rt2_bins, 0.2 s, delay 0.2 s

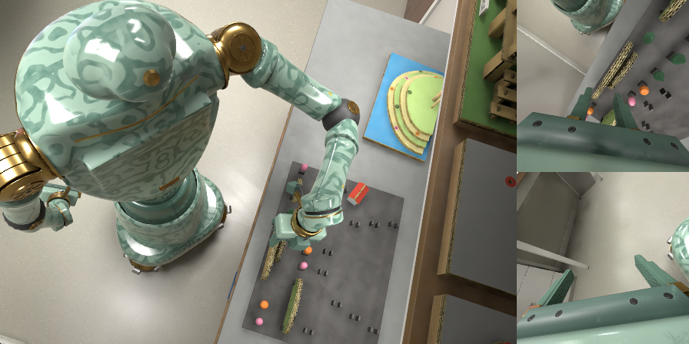R -215 -260 522, -81 25 -53, 53 71 -47, 110. L 443 139 973, -1 -27 -96, 56 79 -23, 38. Base. Camera 490 -104 1945, -22 29 -93, 59 80 11

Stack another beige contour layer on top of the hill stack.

0 128 128 128 128 128 128 0 127 127 125 144 126 110 166 128 128 128
